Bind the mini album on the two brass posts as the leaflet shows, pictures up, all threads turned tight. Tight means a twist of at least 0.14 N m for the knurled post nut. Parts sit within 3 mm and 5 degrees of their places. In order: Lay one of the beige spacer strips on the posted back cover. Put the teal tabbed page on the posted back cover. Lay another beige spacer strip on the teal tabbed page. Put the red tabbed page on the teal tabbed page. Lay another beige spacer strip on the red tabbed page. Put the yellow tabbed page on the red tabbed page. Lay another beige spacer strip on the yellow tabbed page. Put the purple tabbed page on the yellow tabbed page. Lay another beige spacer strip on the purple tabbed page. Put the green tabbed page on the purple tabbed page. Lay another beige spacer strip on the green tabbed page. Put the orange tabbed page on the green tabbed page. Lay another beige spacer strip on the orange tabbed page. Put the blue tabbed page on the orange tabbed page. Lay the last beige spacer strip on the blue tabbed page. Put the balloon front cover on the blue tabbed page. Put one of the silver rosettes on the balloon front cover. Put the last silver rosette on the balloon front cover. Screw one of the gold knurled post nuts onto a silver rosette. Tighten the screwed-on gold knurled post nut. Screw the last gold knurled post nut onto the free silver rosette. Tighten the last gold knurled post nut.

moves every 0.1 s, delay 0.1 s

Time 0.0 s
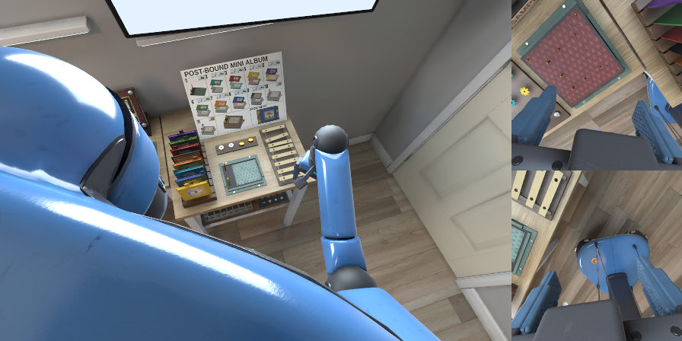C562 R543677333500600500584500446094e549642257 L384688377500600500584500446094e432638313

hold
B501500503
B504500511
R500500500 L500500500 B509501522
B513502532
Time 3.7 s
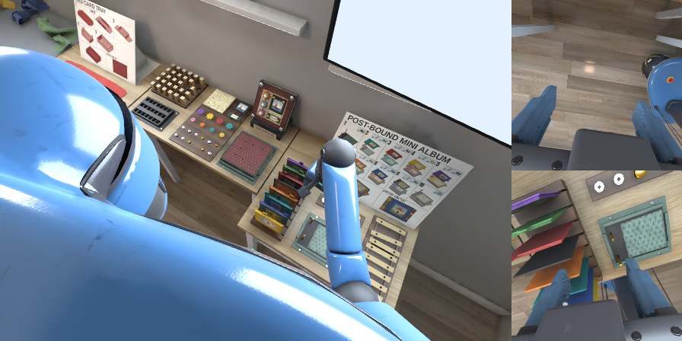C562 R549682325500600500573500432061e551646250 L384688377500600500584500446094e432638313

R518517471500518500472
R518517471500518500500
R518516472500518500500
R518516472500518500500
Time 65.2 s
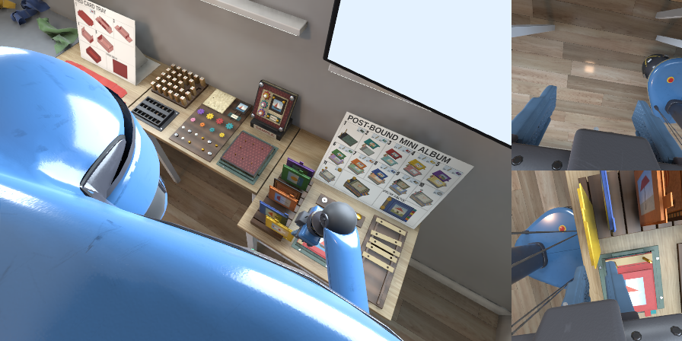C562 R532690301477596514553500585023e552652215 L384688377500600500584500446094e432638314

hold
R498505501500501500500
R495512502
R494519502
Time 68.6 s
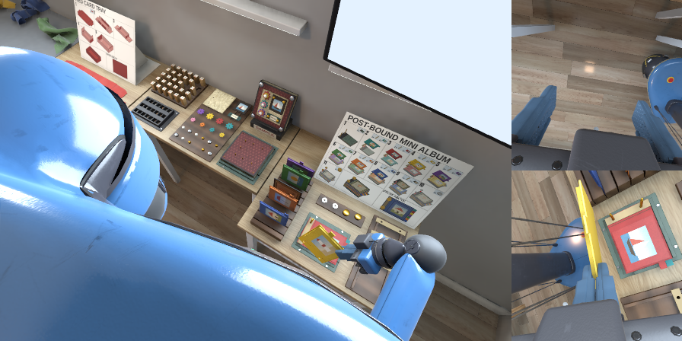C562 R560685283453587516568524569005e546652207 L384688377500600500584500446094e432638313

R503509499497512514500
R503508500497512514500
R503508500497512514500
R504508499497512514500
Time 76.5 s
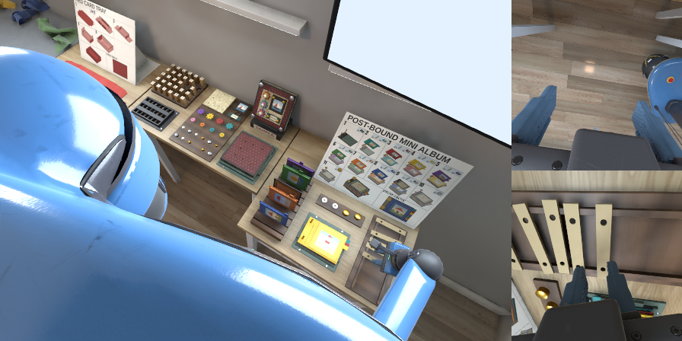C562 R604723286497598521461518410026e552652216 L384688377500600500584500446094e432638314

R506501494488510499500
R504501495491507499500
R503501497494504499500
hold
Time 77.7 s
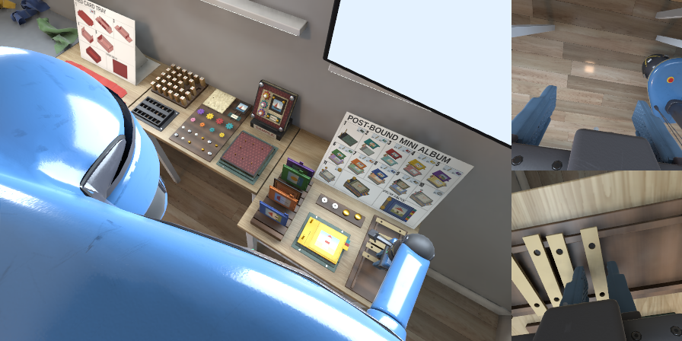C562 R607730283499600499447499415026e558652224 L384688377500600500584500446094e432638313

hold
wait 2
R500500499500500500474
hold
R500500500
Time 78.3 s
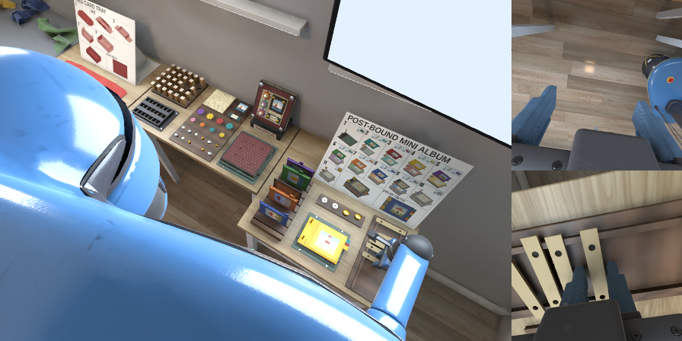C562 R607731283499600500447499415026e558652224 L384688377500600500584500446094e432638314

hold
hold
hold
R500496500
R499489500
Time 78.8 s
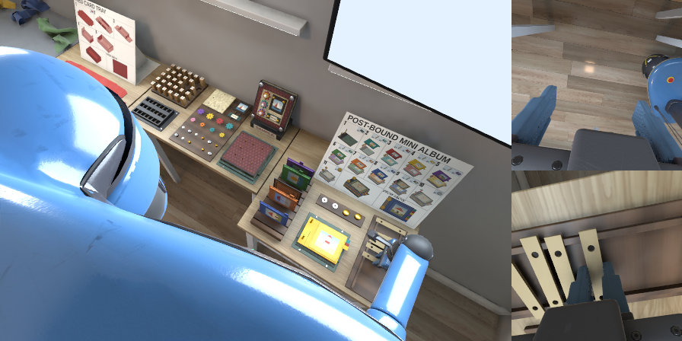C562 R607731283499600500447499415017e558652224 L384688377500600500584500446094e432638314

R494485502500496500500
R487485505500489500500
R482486507500484500500
R480487509500482500500
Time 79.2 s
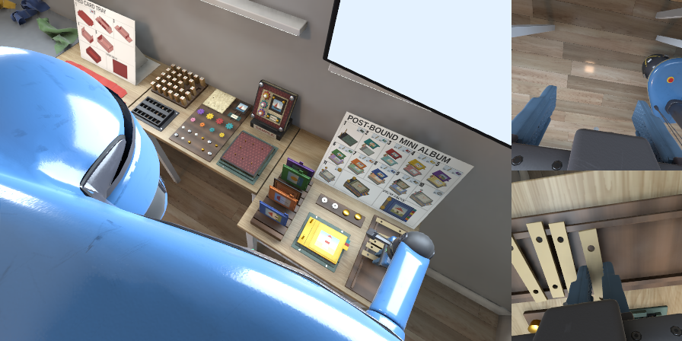C562 R604725284500600500454500411017e556652222 L384688377500600500584500446094e432638314

R479488509500482501500
R479488509500482501500
R479489509500482500500
R479491509500482500500
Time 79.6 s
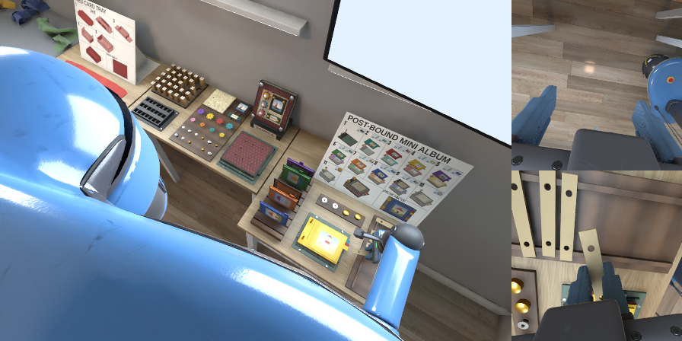C562 R595719288500600500480499402017e555652220 L384688377500600500584500446094e432638313

R479494509500482501500
R480497509501482501500
R480498509501482500500
R479498508500482500500
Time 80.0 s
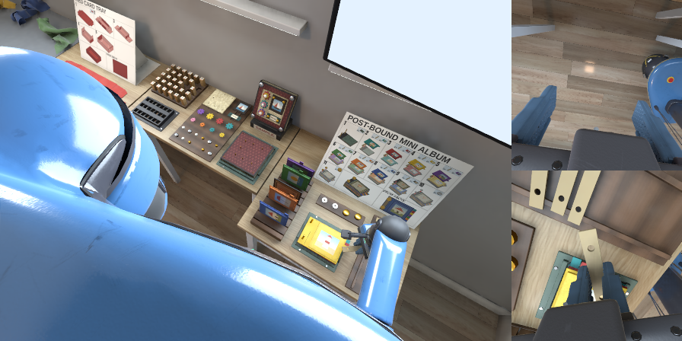C562 R586717292500600500508500400017e554652220 L384688377500600500584500446094e432638314

R479498509500482500500
R479498509500482501500
R479499509500482501500
R479499509500482500500
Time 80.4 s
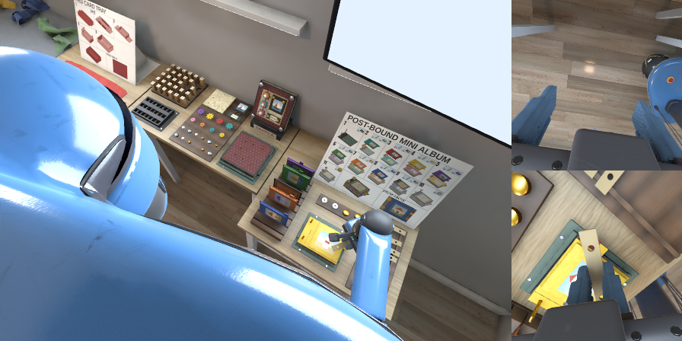C562 R577716296500600500536500407017e553652220 L384688377500600500584500446094e432638314

R479498509500482500500
R479498509500482500500
R480498509500482501500
R480498509500482501500
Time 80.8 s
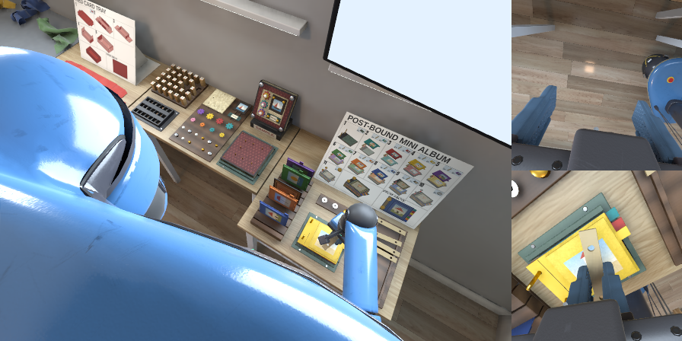C562 R567715301500600500560499420017e553652222 L384688377500600500584500446094e432638314

R480498508501483500500
R480499508501484500500
R483499507500486501500
R489499505500490501500
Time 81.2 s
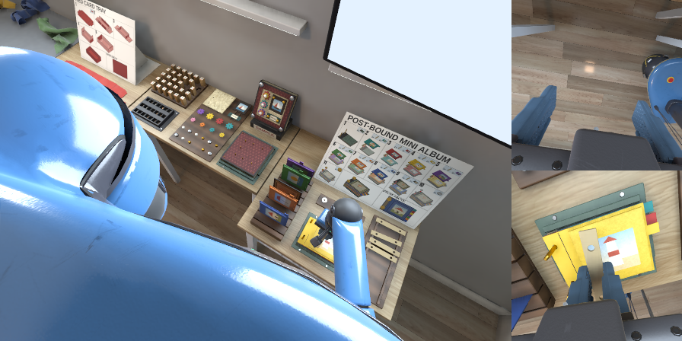C562 R558715304500600500579500439017e553652224 L384688377500600500584500446094e432638314

R495499502500495500500
hold
hold
R500500500
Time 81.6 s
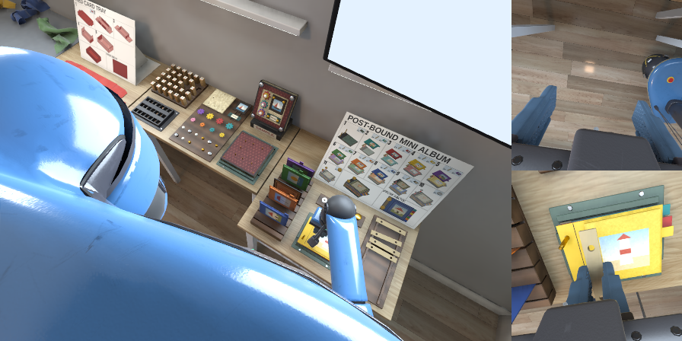C562 R555714306500600500585500447017e552652226 L384688377500600500584500446094e432638313

hold
R498500501
R494501503
R489502507
R485503510
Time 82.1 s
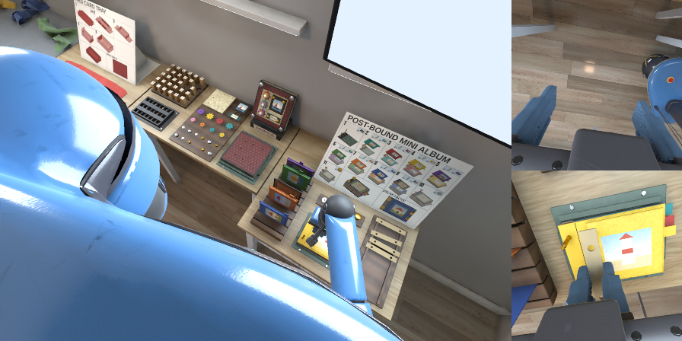C562 R554715306500600500585500447017e552652227 L384688377500600500584500446094e432638314

R484503510499500501500
R488502507
R493503505
R497507501
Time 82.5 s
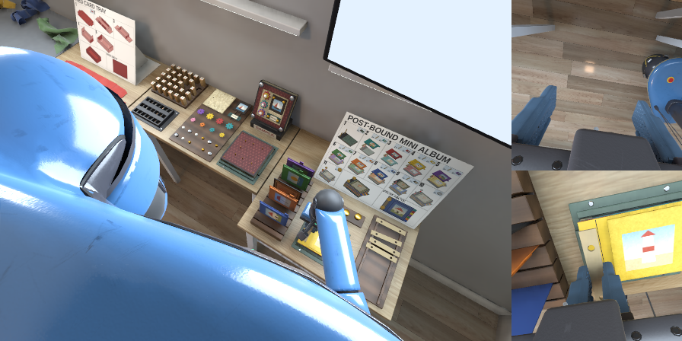C562 R548716310499600499585500447017e552651231 L384688377500600500584500446094e432638313

R500513500
R500520500
R500521500
R500518500
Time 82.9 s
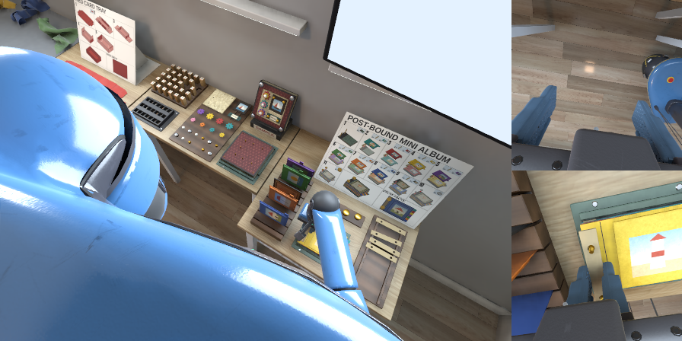C562 R547722311499600499585500447017e551651233 L384688377500600500584500446094e432638314

R500512500
hold
hold
hold
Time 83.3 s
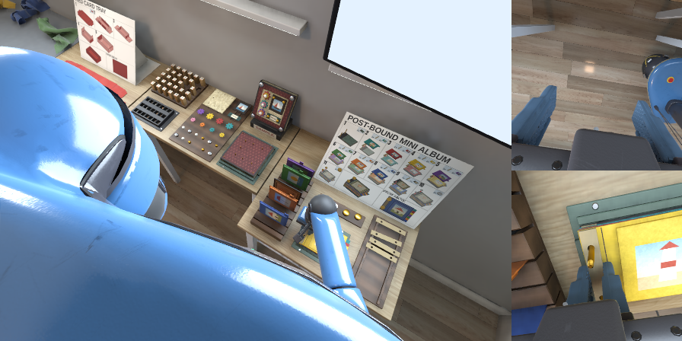C562 R547728311499600499585500447017e551651233 L384688377500600500584500446094e432638313

hold
R500500500500500500510
R500500500500500500506
hold
hold
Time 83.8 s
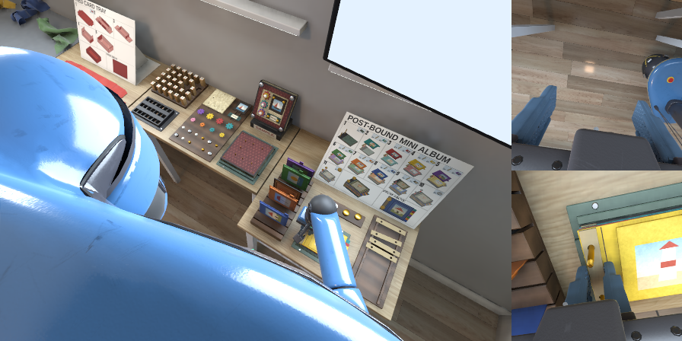C562 R547728311499600499585500447026e551651234 L384688377500600500584500446094e432638314

R500499500
R500493500
R500484500
R500471501500499500500
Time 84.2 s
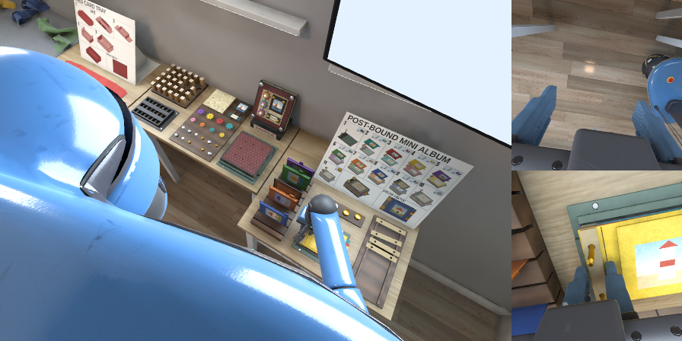C562 R547727311499600499585500447023e551651233 L384688377500600500584500446094e432638314

R500460503500496500500
R501459509501490500500
R501463516501485500500
R500466520501483500500
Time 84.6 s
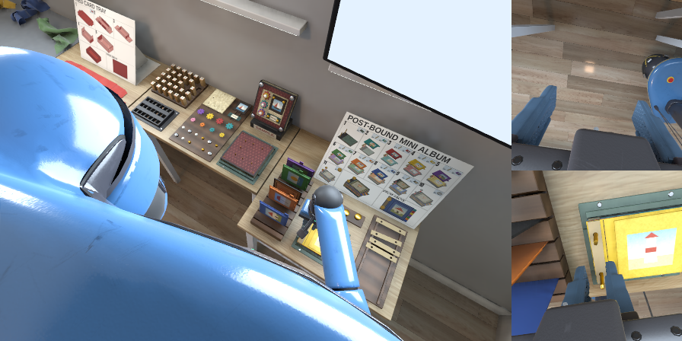C562 R547711313499600500588501453023e551651233 L384688377500600500584500446094e432638314

R500467520501482500500
R501468519502482501500
R501470519502482501500
R500475519501482500500
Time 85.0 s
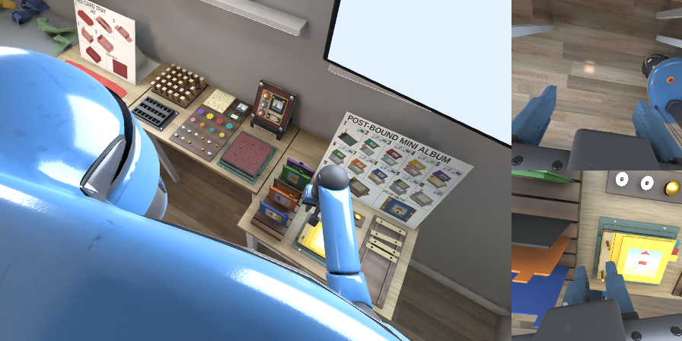C562 R547696321498600502598502479023e551649241 L384688377500600500584500446094e432638313

R500479519501482500500
R500485519502483500500
R500488519502483500500
R500489519502482501500
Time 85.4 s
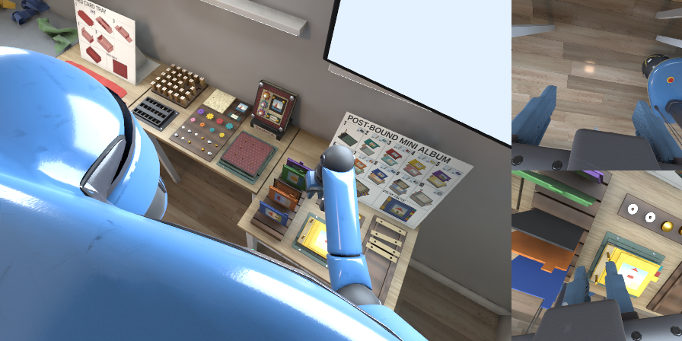C562 R548687330497600504600503506023e551646250 L384688377500600500584500446094e432638314

R500490518501482501500
R500489518502482500500
R500489519502482500500
R501491519502482500500
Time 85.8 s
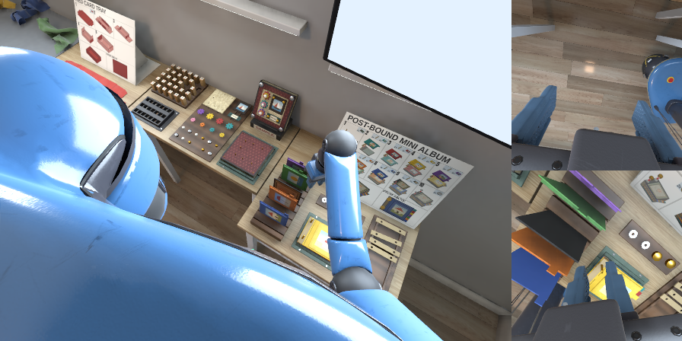C562 R547682338495600505594503534023e551642257 L384688377500600500584500446094e432638313

R501493519502483500500
R500498518502483501500
R500503518502482501500
R500509518502482500500
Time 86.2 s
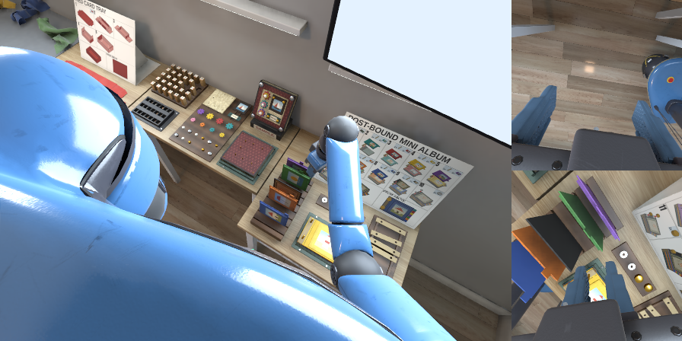C562 R548680347493600506581502558023e552638265 L384688377500600500584500446094e432638313

R500514519502483500500
R500516518502483500500
R500514516502484500500
R500510511501489500500
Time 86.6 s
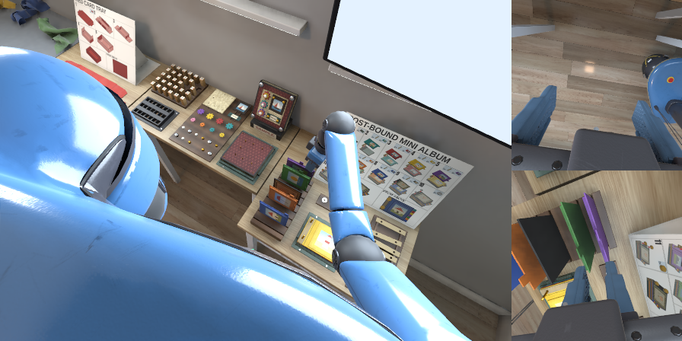C562 R548685355491599506562501578023e553633272 L384688377500600500584500446094e432638314

R500506507501493500500
R500502503
hold
R500500500
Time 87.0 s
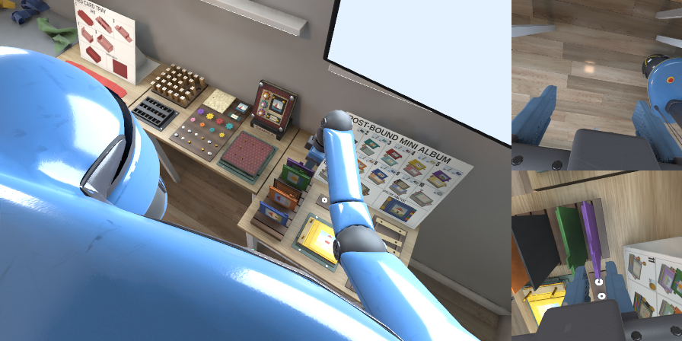C562 R548689358490599506552500585023e553631275 L384688377500600500584500446094e432638313

hold
hold
R500506500
R499513500500500501500
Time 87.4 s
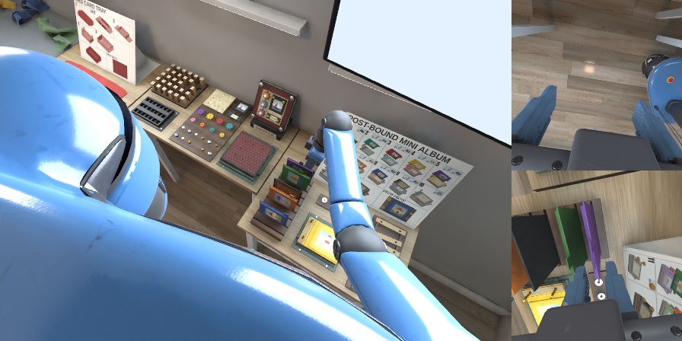C562 R548689359490599507553500585023e553631275 L384688377500600500584500446094e432638313

R498520500
R498523501
R498520501
R498514501
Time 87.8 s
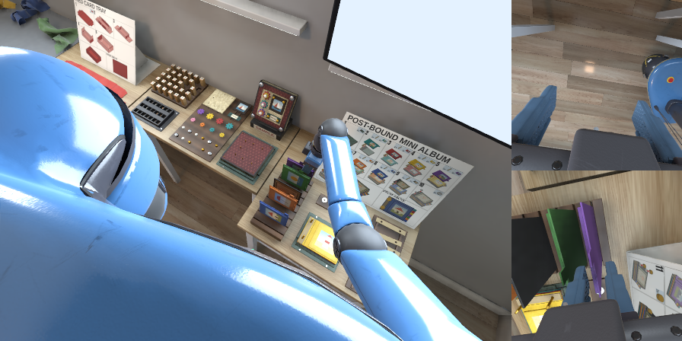C562 R547698359489599506553501585023e553630276 L384688377500600500584500446094e432638314

R499508501
hold
hold
R500499499
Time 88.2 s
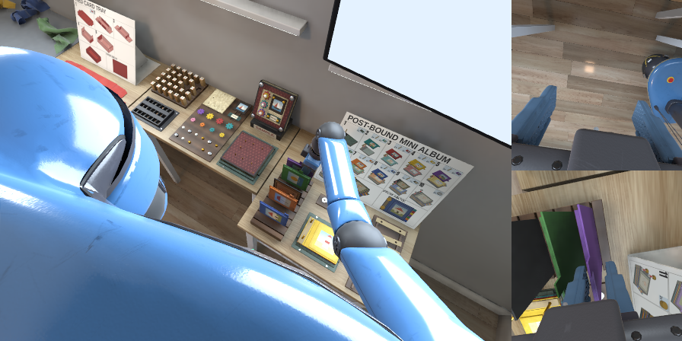C562 R547701359489599506553500585023e553629277 L384688377500600500584500446094e432638313

hold
R500500500500500500477
R500500500
hold
hold
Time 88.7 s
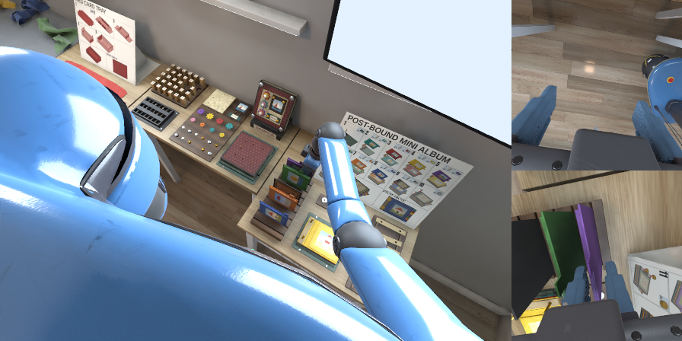C562 R547701359489599506553500585023e552629277 L384688377500600500584500446094e432638313

hold
hold
R500498500
R500492500
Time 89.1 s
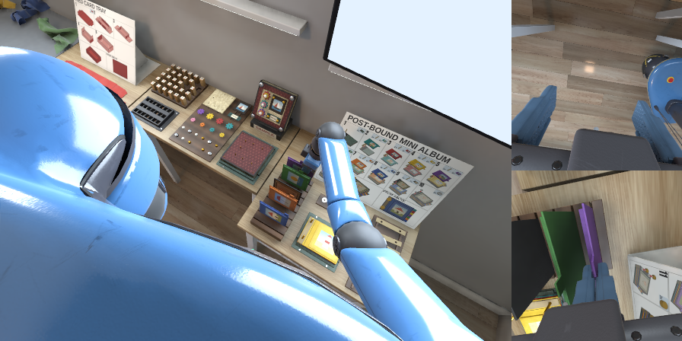C562 R547701359489599506553500585005e552629277 L384688377500600500584500446094e432638313

R500483499
R502471498
R507463496
R521469487
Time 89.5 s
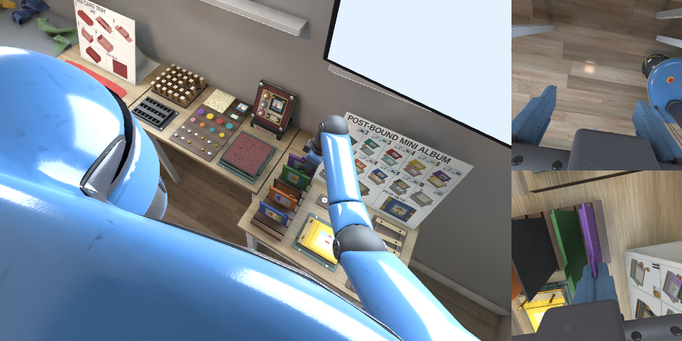C562 R547694359489599507553500585005e553631275 L384688377500600500584500446094e432638313

R535479478
R544485473
R546487472
R544490470499502502500
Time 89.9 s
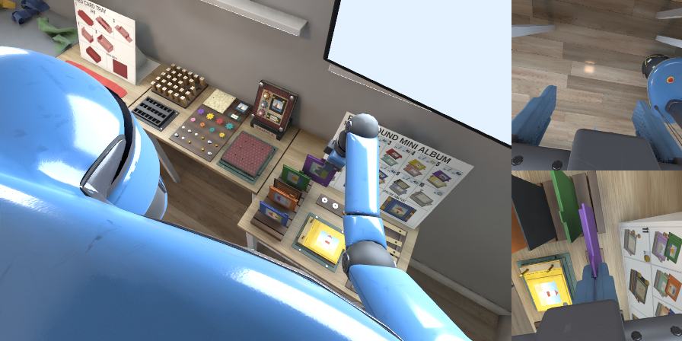C562 R563682349489599507553500585005e558636268 L384688377500600500584500446094e432638314

R539494469498504504500
R523501473497507509500
R507506477496510513500
R500509480496511514500
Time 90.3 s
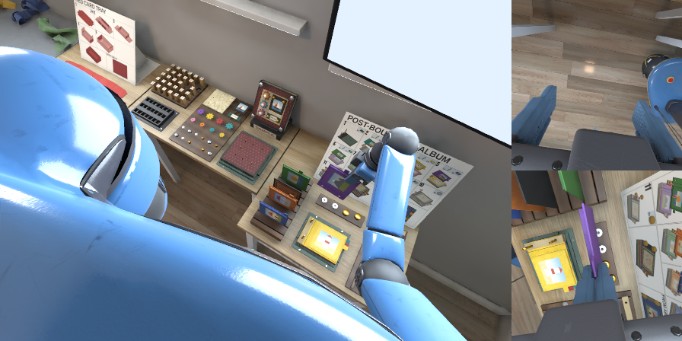C562 R576681337479598505559508580005e565640260 L384688377500600500584500446094e432638314

R498510481496512514500
R498510481497512515500
R498509481497511515500
R499508481496511514500
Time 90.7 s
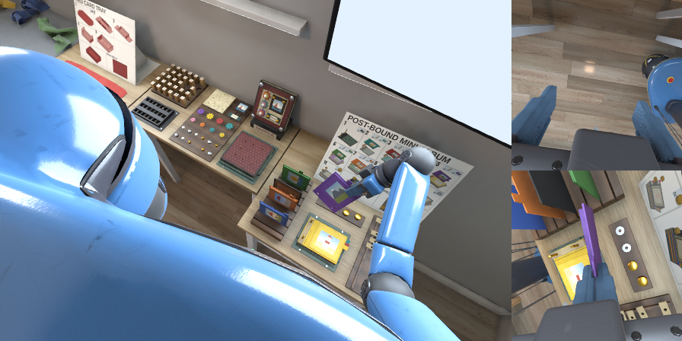C562 R575685328459591506569526568005e567643253 L384688377500600500584500446094e432638313

R499509481496512514500
R499509482497512515500
R499509482497511515500
R499508482496511514500
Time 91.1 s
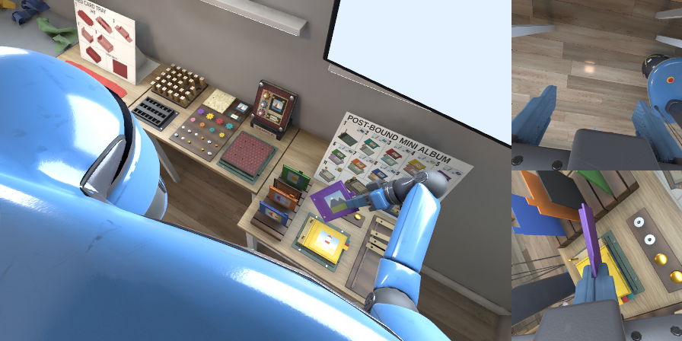C562 R574689321443582509572543555005e569646246 L384688377500600500584500446094e432638314

R499508482496512514500
R499508482497512515500
R499508482497511515500
R499508482496511514500
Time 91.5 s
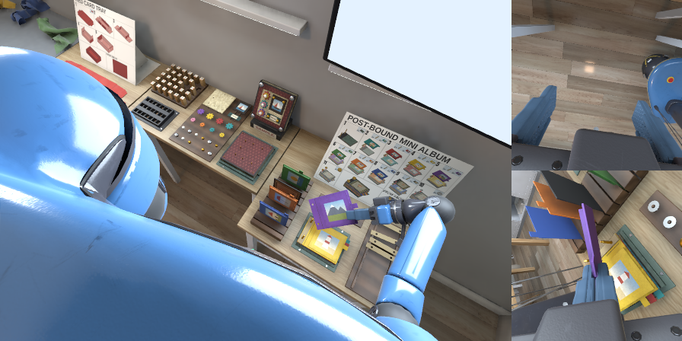C562 R574693312427566518567564538005e569648239 L384688377500600500584500446094e432638313

R500508483496512514500
R500508483497512514500
R501507483497511514500
R501507483496511514500
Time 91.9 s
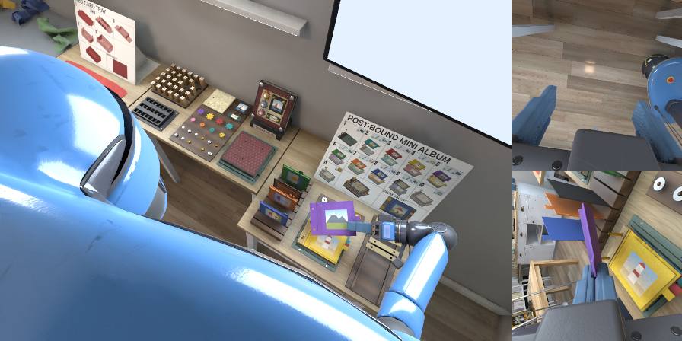C562 R574696305419550529557579523005e567649232 L384688377500600500584500446094e432638313

R501508483496511514500
R500508483497512515500
R501508483497512515500
R501508483496511514500
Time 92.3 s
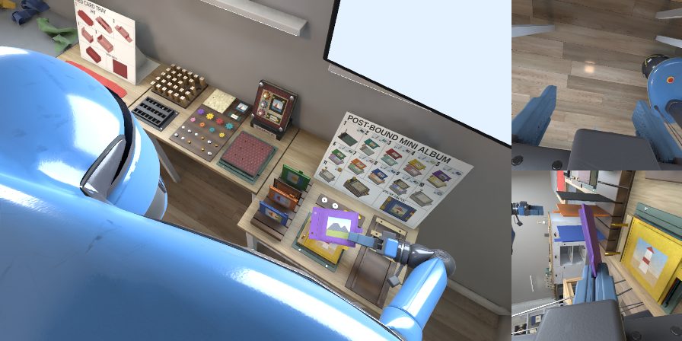C562 R574699298416535540543590511005e566650227 L384688377500600500584500446094e432638314

R502508483496511514500
R502508483496511514500
R502508484497511514500
R500511487497510512500
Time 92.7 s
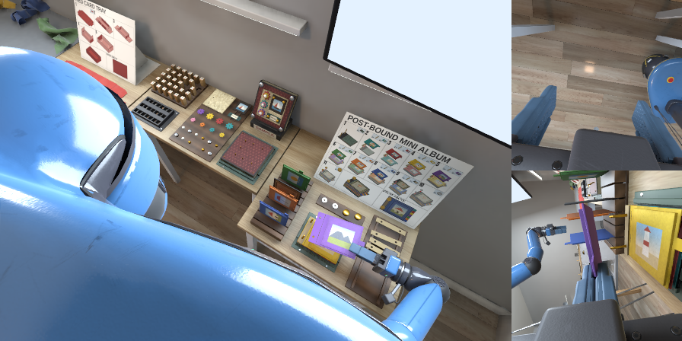C562 R575704290418517555520598498005e564651224 L384688377500600500584500446094e432638314

R499515491498508509500
R497517497499504505500
R496515501
R497509501
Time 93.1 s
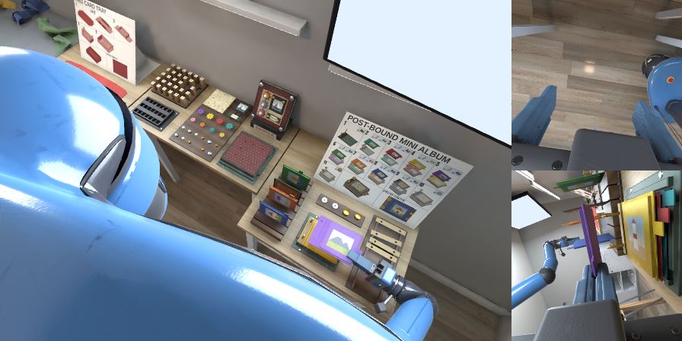C562 R574710287423509563508600495005e567651224 L384688377500600500584500446094e432638314

hold
R500500500
hold
R499500500
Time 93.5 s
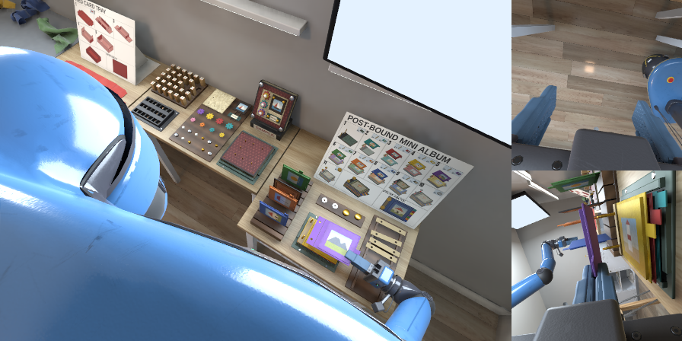C562 R574712287422510562508600495005e568650224 L384688377500600500584500446094e432638313

R495500503
R490501506500501500500
R488502508
R488502507
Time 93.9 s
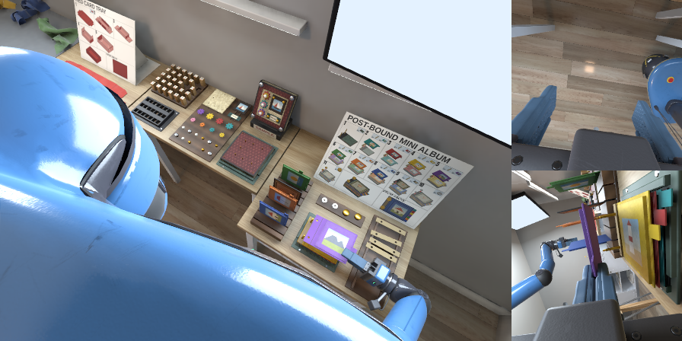C562 R571712289423510563508600494005e566651224 L384688377500600500584500446094e432638313

R493503504
R498506501
R500510500499500499500
R500513500498500497500
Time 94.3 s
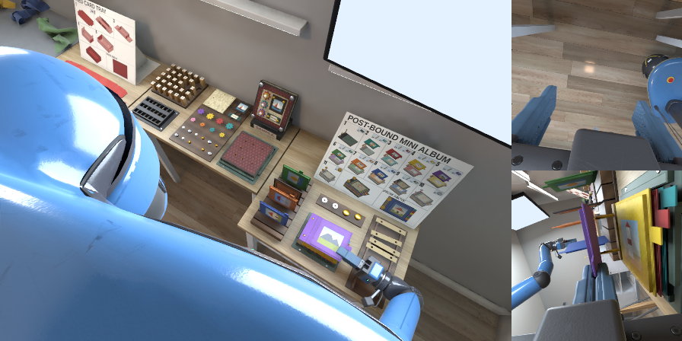C562 R569714291423510563508600494005e566651225 L384688377500600500584500446094e432638314

R500514500498500495500
R500512500497500495500
R499507500498500497500
hold
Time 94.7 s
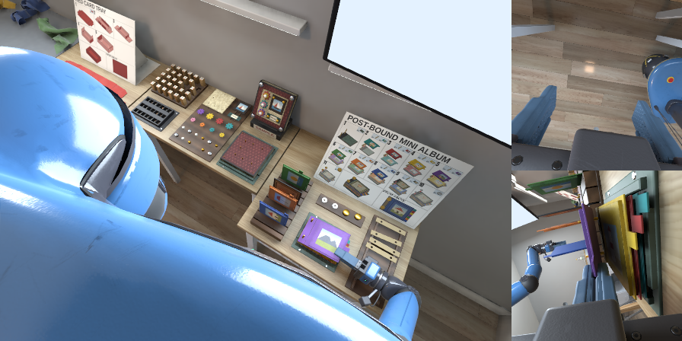C562 R568720291424517562514599491005e568650226 L384688377500600500584500446094e432638313

hold
hold
R500500500500500500521
hold
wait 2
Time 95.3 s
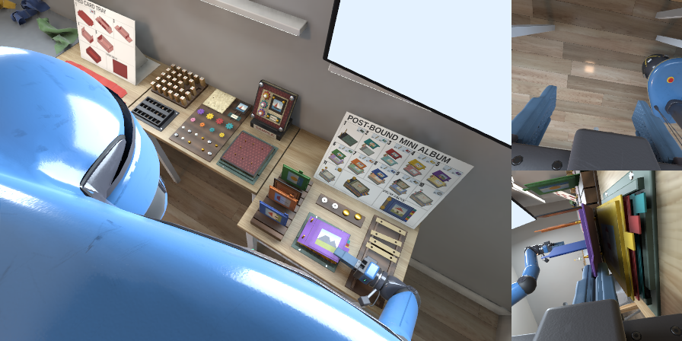C562 R568720291424518563515598491005e567650226 L384688377500600500584500446094e432638314

hold
hold
R503499497
R509498493
